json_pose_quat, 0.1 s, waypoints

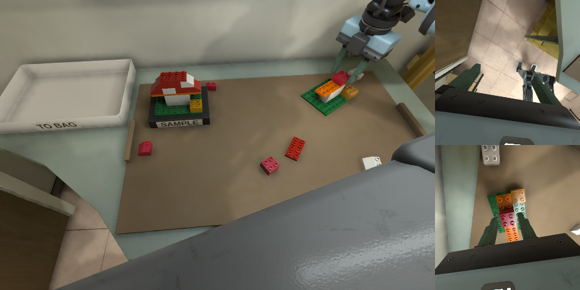R 506 -502 87, 1 0 -100, -96 -28 -1, 42. L 332 374 137, 0 0 -100, 0 -100 0, 110. Base. Head -20 58. Camera 193 -24 454, 50 -18 -85, -34 -94 0
{"right": {"position": [0.506, -0.502, 0.087], "rotation": [0.002, -0.799, 0.602, -0.005], "gripper": 0.042}, "left": {"position": [0.332, 0.374, 0.137], "rotation": [0.000, 1.000, 0.001, -0.001], "gripper": 0.110}, "base": [0.000, 0.000, 0.000], "head": [-0.349, 1.013]}

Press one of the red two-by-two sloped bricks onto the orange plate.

{"right": {"position": [0.524, -0.464, 0.118], "rotation": [0.002, -0.822, 0.570, -0.005], "gripper": 0.050}, "left": {"rotation": [0.000, 1.000, 0.000, 0.000]}, "head": [-0.342, 1.013]}
